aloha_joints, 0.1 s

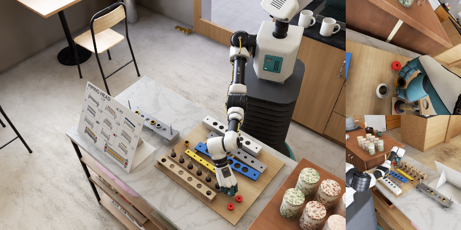R joints 64 -13 48 15 -76 -36, 703 -32 846, 0 0 -100, 71 71 0, 25, tips 15 26 125, 24 66 125, 6 64 126, -10 40 66, -22 39 60. Torso joints 264. Base. Camera 1489 112 2160, -62 -31 -73, -39 92 -6
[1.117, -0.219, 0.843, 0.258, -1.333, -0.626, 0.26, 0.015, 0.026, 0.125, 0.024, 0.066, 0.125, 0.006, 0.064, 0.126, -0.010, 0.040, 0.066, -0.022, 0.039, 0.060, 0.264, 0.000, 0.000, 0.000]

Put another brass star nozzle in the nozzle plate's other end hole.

[1.117, -0.219, 0.843, 0.258, -1.333, -0.626, 0.09, 0.015, 0.028, 0.124, 0.024, 0.065, 0.125, 0.006, 0.062, 0.126, -0.010, 0.041, 0.066, -0.021, 0.039, 0.060, 0.264, 0.000, 0.000, 0.000]
